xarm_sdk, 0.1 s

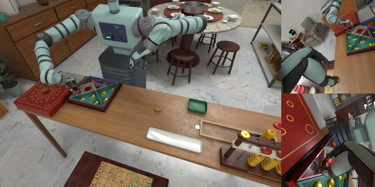R 476 -130 59, -1 29 -96, -100 -5 0, 12, tips 13 22 105, 13 56 105, 6 37 56. L 457 294 302, 0 0 -100, -61 80 0, 23, tips 13 -14 104, 12 -65 105, 5 -36 62. Base. Camera 1030 500 727, -68 -23 -70, -32 95 -1
right.set_servo_cartesian([475.9, -130.5, 58.7, -179.9, 17.0, -87.0])
right.set_gripper_position(122)
right.move_thumb(12.7, 22.1, 104.7)
right.move_index(12.8, 55.8, 105.3)
right.move_middle(5.8, 36.7, 55.7)
left.set_servo_cartesian([457.4, 294.4, 302.0, -180.0, -0.2, -142.7])
left.set_gripper_position(247)
left.move_thumb(12.8, -14.5, 104.5)
left.move_index(12.4, -64.6, 105.0)
left.move_middle(5.1, -36.4, 62.0)
base.move(0.0, 0.0, 0.0)

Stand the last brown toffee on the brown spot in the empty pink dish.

right.set_servo_cartesian([475.3, -130.7, 54.2, -179.9, 17.0, -87.0])
right.set_gripper_position(0)
right.move_thumb(13.4, 29.2, 103.3)
right.move_index(13.5, 49.2, 104.3)
right.move_middle(5.8, 36.7, 55.6)
left.set_servo_cartesian([457.5, 294.3, 302.0, -180.0, -0.2, -142.8])
left.set_gripper_position(244)
left.move_thumb(12.7, -14.2, 104.5)
left.move_index(12.3, -64.6, 104.9)
left.move_middle(4.8, -36.4, 62.0)
